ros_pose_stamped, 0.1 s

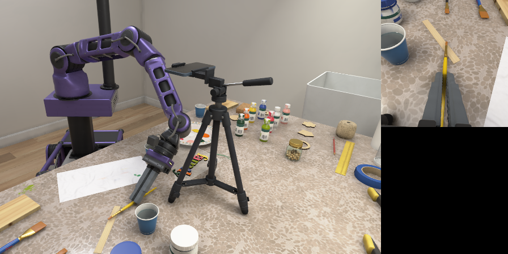R 590 303 15, 53 -53 -66, -71 -71 0, 7. Camera 1175 355 506, -90 14 -42, 13 99 5
pose: {position: {x: 0.5899, y: 0.3027, z: 0.0152}, orientation: {x: 0.843, y: -0.349, z: 0.378, w: 0.158}}
gripper: {position: 0.0068}

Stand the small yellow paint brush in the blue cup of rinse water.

pose: {position: {x: 0.5897, y: 0.3026, z: 0.0151}, orientation: {x: 0.843, y: -0.349, z: 0.378, w: 0.158}}
gripper: {position: 0.0038}
